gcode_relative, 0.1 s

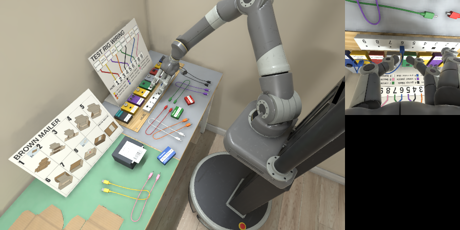R 688 -56 896, 35 16 -92, -27 96 6, 17, tips 0 -21 174, 30 104 172, 0 19 178, -30 98 174. Base. Camera 64 595 1777, 37 -44 -82, -76 -65 0

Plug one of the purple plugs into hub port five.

G91 G1 X-15.2 Y-10.2 Z11.6 A-1.3 B2.9 C0.2 S19.5
M100 (thumb) 0.0 -1.0 0.0
M100 (index) 0.0 3.7 -3.3
M100 (ring) 0.0 6.3 -5.4
